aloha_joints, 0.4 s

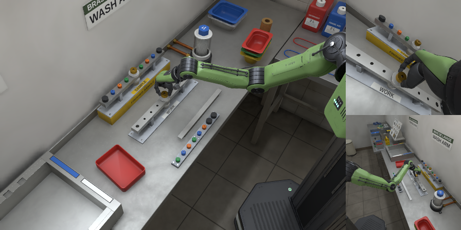R joints 32 24 75 -77 34, 622 -407 95, 0 0 -100, 74 -67 0, 10, tips 5 29 125, 27 62 125, 6 45 69, -10 42 61. Torso joints 776. Base. Camera 736 567 1183, -10 -61 -79, -99 14 1
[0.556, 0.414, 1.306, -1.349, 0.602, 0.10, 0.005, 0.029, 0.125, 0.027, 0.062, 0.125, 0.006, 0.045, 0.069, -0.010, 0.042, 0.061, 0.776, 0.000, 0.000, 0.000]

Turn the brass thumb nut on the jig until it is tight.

[0.556, 0.414, 1.307, -1.352, 0.602, 0.00, 0.020, 0.043, 0.120, 0.018, 0.051, 0.120, 0.006, 0.045, 0.068, -0.010, 0.042, 0.061, 0.776, 0.000, 0.000, 0.000]
